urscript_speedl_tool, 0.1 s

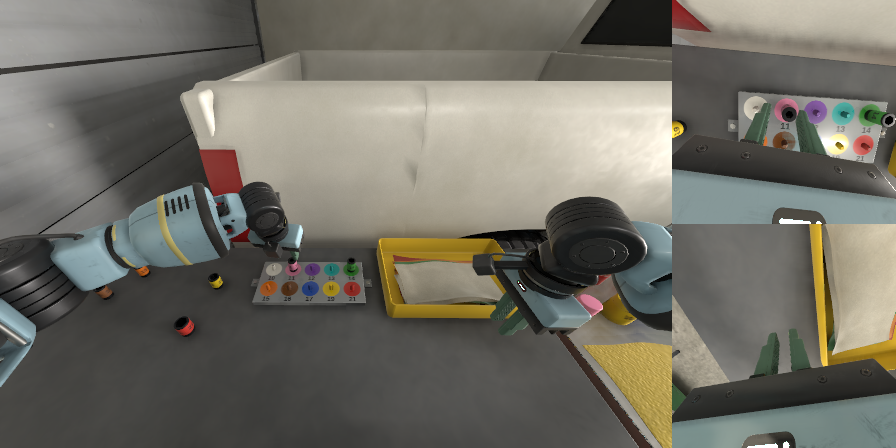R 295 387 192, 0 100 -1, 0 1 100, 15. L -129 439 402, 4 95 31, 99 0 -15, 36. Base. Head 0 40. Camera 515, 0 64 77, 100 0 0

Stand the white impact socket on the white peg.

speedl(in_tool([0.000, 0.000, 0.000, 0.00, 0.00, 0.00]), a=5) # right
rq_move(219) # right
speedl(in_tool([0.004, -0.220, -0.017, 0.11, 0.01, -0.36]), a=5) # left
rq_move(171) # left
set_base([0.000, 0.000, 0.00])
set_head([0.00, 0.00])
